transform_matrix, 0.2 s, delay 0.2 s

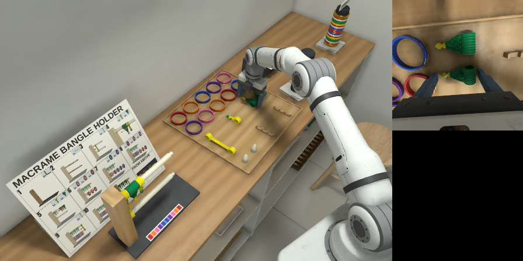R 741 -212 25, -1 0 -100, -95 -30 0, 88. Base. Camera 15 547 1015, 54 -36 -76, -56 -83 0
matrix: 0.301 -0.953 -0.005 0.741 -0.953 -0.301 0.001 -0.212 -0.003 0.005 -1.000 0.025; gripper: 0.088
base: 0.000 0.000 0.000

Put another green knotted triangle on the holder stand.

matrix: 0.306 -0.952 -0.001 0.741 -0.952 -0.306 -0.001 -0.211 0.001 0.002 -1.000 0.019
